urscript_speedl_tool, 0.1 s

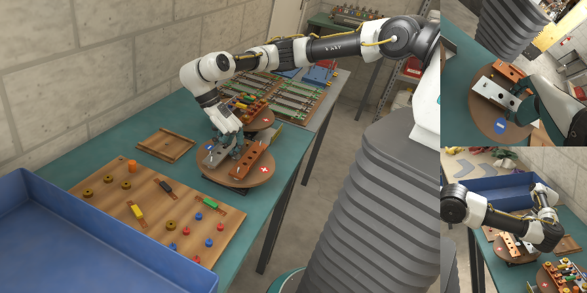R 78 527 775, 0 100 1, 88 0 -47, 35, tips 15 21 124, 23 71 125, 6 71 125, -10 42 56, -22 42 51. Base. Camera 598, 7 56 82, 99 -12 0

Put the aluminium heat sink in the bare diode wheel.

speedl(in_tool([0.004, -0.002, -0.017, 0.00, 0.00, 0.00]), a=5)
rq_move(152)
set_thumb([-0.001, -0.032, 0.001])
set_index([0.000, 0.027, 0.000])
set_middle([0.001, 0.027, 0.000])
set_ring([0.000, 0.000, 0.000])
set_little([0.000, 0.000, 0.000])
set_base([0.000, 0.000, 0.00])
